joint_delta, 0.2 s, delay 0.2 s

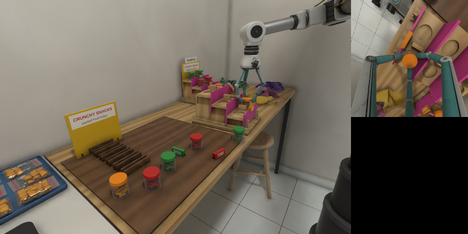R joints 77 73 -89 112 -99 80 -145, 414 -316 111, 1 0 -100, 100 8 1, 45, tips 0 -29 199, 26 15 199, -24 14 199. Torso joints 412. Base. Camera 113 537 370, 62 -70 -36, -76 -65 -6

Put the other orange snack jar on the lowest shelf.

R506502504505505508502510t500496500i505503500m496503500 B500500500
